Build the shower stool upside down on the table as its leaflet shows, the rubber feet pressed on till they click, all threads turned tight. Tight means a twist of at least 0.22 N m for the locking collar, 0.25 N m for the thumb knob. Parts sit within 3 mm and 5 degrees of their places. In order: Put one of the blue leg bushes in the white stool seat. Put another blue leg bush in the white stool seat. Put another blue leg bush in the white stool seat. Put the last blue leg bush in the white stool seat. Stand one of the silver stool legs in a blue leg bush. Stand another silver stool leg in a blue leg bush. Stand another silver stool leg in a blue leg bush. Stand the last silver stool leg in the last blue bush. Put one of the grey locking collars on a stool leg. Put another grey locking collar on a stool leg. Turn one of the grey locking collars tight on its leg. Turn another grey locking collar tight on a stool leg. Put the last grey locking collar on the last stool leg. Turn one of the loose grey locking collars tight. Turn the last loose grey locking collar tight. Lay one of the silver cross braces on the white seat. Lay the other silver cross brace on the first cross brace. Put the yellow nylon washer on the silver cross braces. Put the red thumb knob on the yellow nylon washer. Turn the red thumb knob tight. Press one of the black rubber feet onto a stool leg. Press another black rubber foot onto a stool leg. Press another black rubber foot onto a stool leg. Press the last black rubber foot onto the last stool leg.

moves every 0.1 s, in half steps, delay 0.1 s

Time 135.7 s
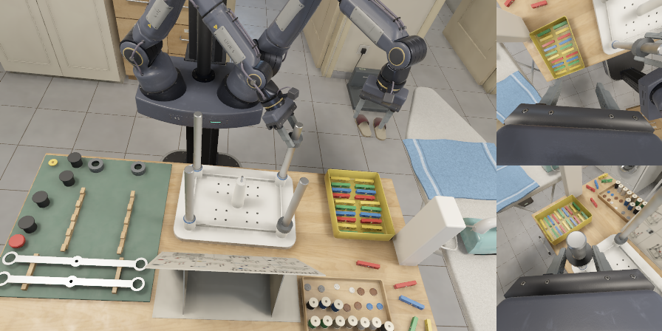C552 R564704432561571463448500414049e476612483 L610673432500600500410500543066e565604496

R498606502
R496604502
R496592502
R498574502
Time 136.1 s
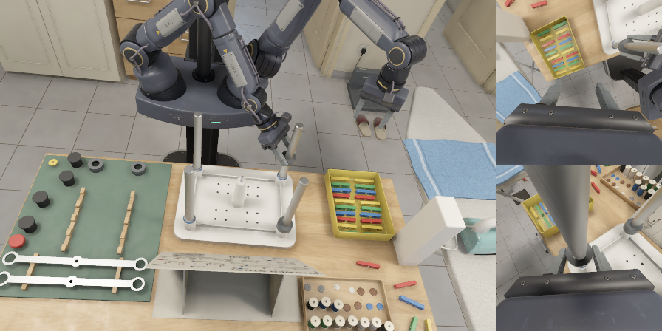C552 R564727432561571463448500414049e489623480 L610673432500600500410500543066e565604496

R498558502
R496542502
R496532502
R498528502
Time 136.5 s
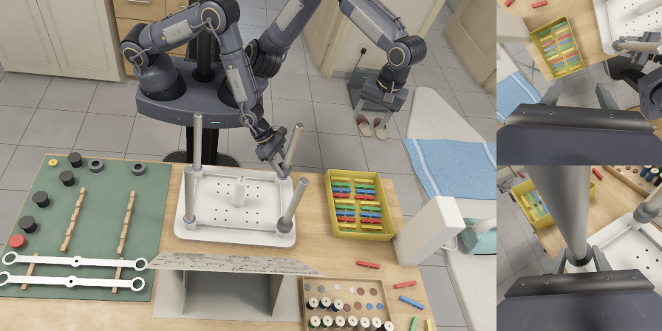C552 R564740432561571463448500414049e497632479 L610673432500600500410500543066e565604496

R498522502e516520504
R498516502
hold
R496504504
